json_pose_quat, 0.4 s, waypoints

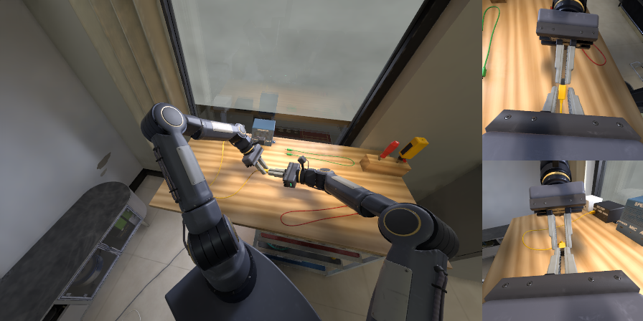R 448 299 103, -32 88 -34, 94 34 -1, 7. L 436 330 102, 23 -63 -74, -94 -34 0, 20. Base. Camera 27 60 702, 46 48 -75, 73 -69 0
{"right": {"position": [0.448, 0.299, 0.103], "rotation": [0.471, -0.473, -0.669, -0.327], "gripper": 0.007}, "left": {"position": [0.436, 0.330, 0.102], "rotation": [0.209, 0.765, -0.533, 0.295], "gripper": 0.020}, "base": [0.000, 0.000, 0.000]}

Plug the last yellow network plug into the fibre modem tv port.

{"right": {"position": [0.448, 0.300, 0.103], "rotation": [0.487, -0.508, -0.643, -0.302], "gripper": 0.000}, "left": {"position": [0.435, 0.330, 0.102], "rotation": [0.209, 0.764, -0.533, 0.297], "gripper": 0.029}}
